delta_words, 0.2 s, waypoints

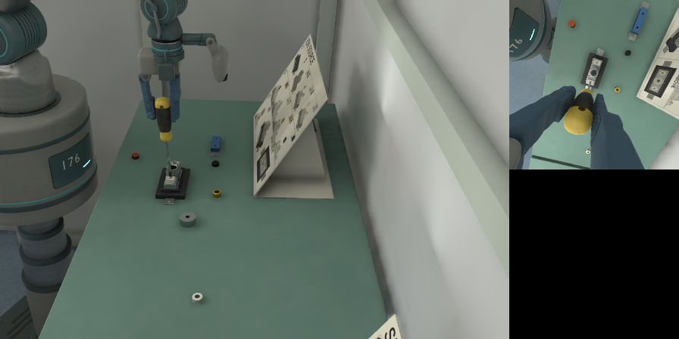R -168 572 1132, 1 100 0, 100 -1 1, 31. Camera 1601, 1 53 85, 100 -3 0

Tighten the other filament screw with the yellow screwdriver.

R right 1 down 2 near 4 cw 19 close 31
